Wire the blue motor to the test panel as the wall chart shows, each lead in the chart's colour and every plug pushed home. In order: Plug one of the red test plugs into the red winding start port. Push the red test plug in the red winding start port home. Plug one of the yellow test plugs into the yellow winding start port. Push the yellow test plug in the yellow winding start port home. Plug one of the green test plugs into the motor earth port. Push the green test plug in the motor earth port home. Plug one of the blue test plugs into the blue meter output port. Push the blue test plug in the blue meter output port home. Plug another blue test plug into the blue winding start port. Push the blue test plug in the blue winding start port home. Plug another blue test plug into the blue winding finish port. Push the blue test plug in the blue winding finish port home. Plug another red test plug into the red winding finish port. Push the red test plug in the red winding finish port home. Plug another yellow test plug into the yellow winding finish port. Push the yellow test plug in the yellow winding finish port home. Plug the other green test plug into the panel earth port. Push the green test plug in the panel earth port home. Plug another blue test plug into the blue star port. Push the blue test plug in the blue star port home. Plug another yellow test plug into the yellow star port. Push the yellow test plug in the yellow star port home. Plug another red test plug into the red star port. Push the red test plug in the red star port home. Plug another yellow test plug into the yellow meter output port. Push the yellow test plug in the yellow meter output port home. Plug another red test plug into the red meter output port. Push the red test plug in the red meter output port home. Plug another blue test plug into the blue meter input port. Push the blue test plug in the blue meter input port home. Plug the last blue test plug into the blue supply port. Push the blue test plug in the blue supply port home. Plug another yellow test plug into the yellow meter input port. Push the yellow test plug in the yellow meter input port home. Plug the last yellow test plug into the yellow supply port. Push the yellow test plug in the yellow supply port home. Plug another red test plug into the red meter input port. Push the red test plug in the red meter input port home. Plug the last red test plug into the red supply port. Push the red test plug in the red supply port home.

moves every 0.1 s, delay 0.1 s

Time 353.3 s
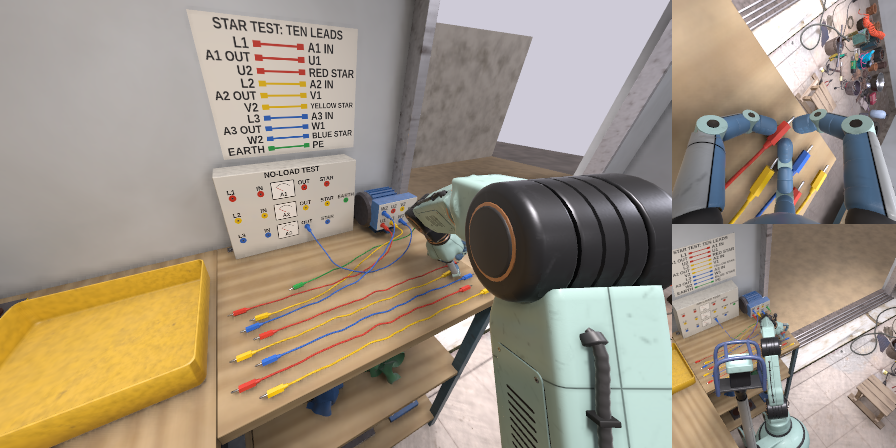C532 R591615380558579522567470433020t500483632i517509633m485510632e547530287 E476530

hold
Rt500504500i495497499m504496500
Rt500504500i495497499m504496499
Rt500499500i495497500m500498500
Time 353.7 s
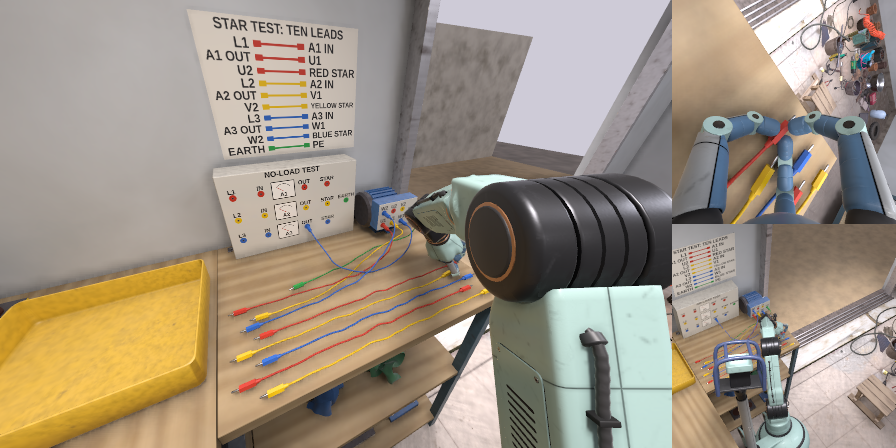C532 R591615380558579522568470433011t500487633i512506633m488508633e547530287 E476530

Ri496498500
Rt500501499i499500500m501497499
Rt500504498i497499498m504497497
Rt500505498i496499497m506496496
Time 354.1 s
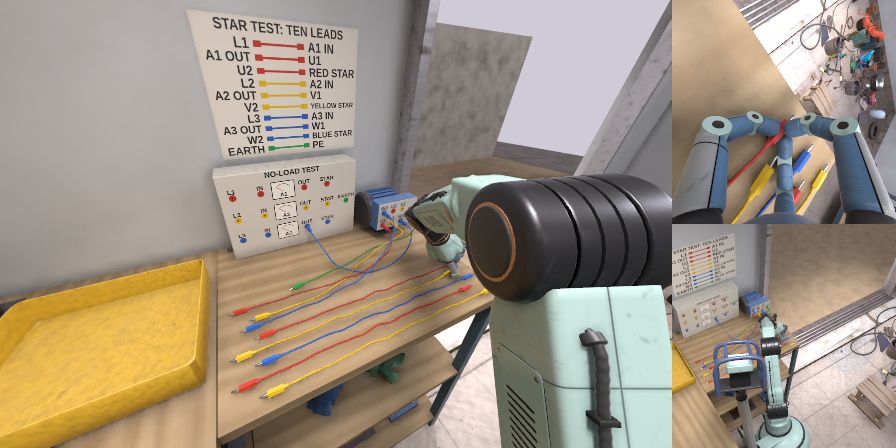C532 R591615380558578522567469433008t500486633i508504632m489508633e547530287 E476530

Ri496498497
R501499500
R500494499i498499499m505495496
R498484498i500500501
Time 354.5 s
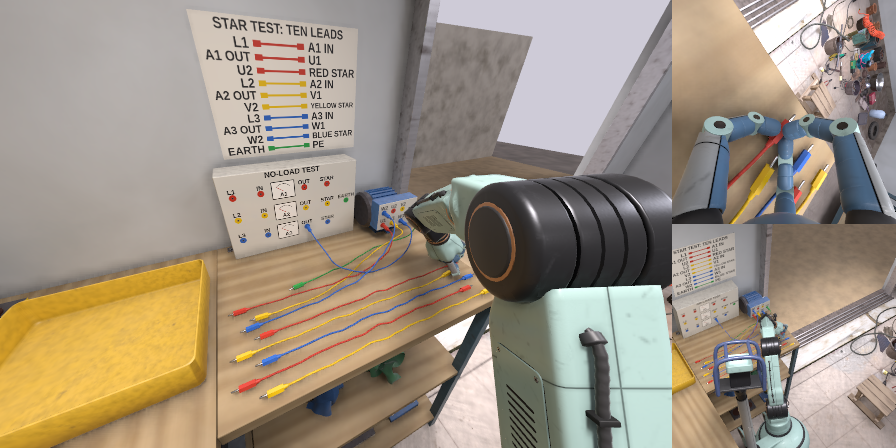C532 R591614380558579522567469433006t500487633i506503630m489508634e547530287 E476530

R495476498t500503498i501500502m504495497
R493475498
R494479498
R497489499m504495496
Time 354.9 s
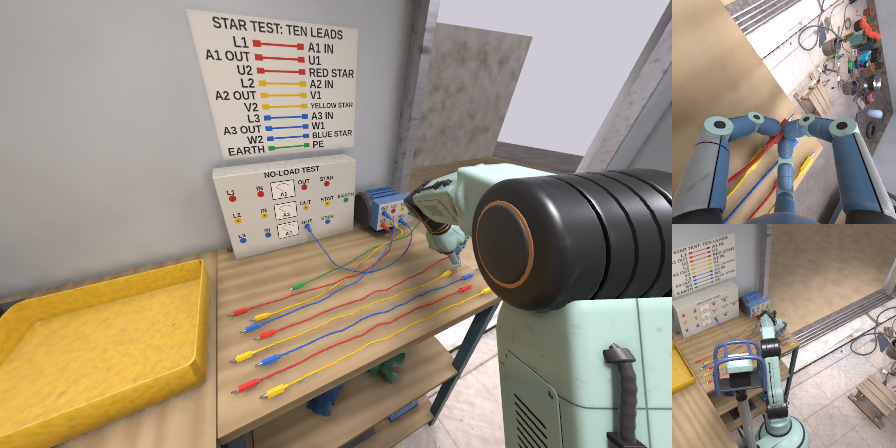C532 R589605379558578522567469433006t500487633i507503631m489508634e546528283 E476530

R499497500
hold
hold
R497498502501496500500
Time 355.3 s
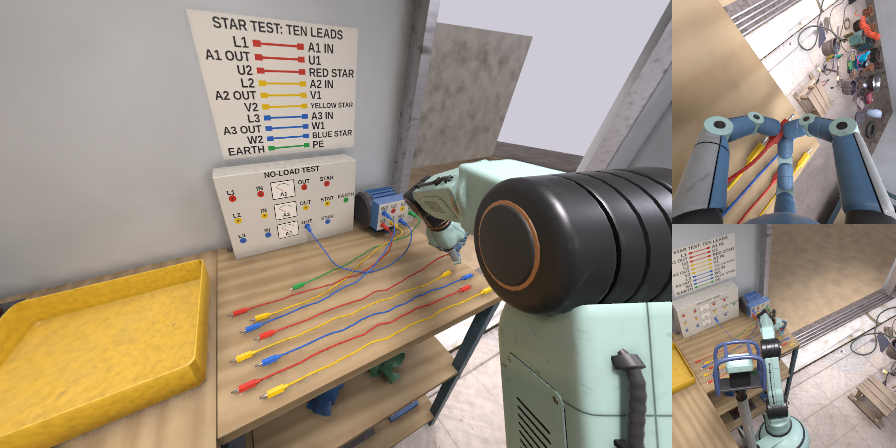C532 R588603379558578522567469433007t500487633i507503632m489508634e546527282 E476530

R494495505502490500500
R490490508504482501500
R486487510506476502500
R483485512506472503500
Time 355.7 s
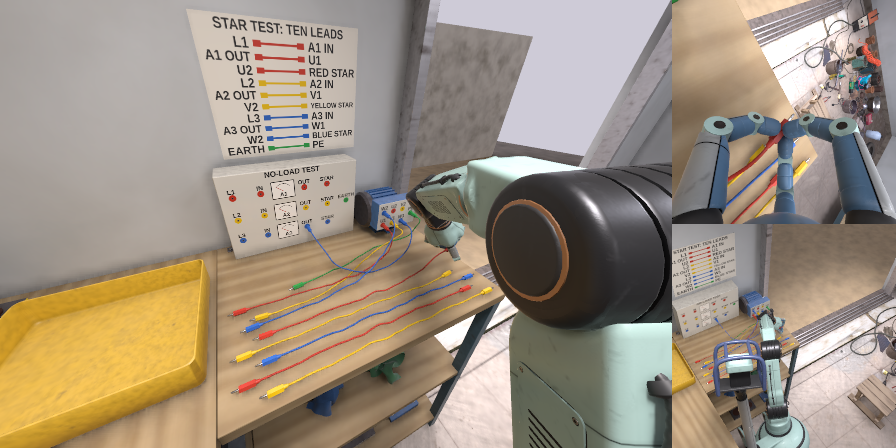C532 R585600382552578536579472446007t500487633i507503632m489508634e546525278 E476530

R482484514506470504500t500504497m504494495
R482484514505470505500t500505497i499500500m505494495
R483484514505471505500
R483485514505472505500
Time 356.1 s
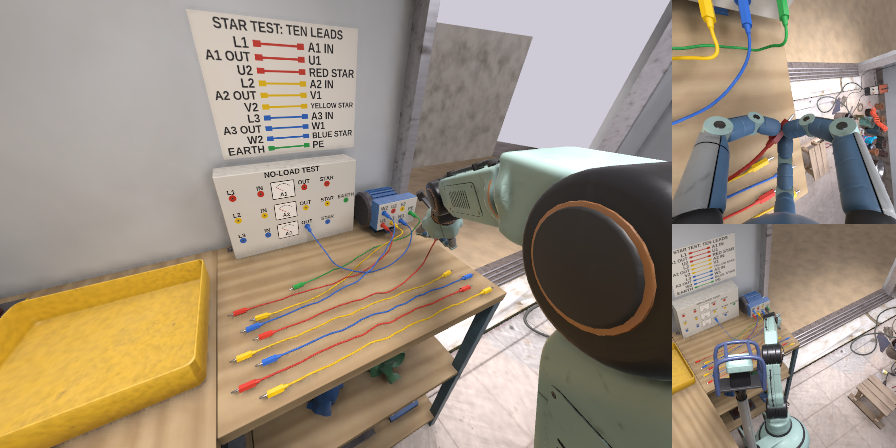C532 R576593388526576559597480484007t500487633i507504632m489508634e546521269 E476530

R483487514504473506500
R483489515503472507500
R482491515503470507500
R481494516503469507500
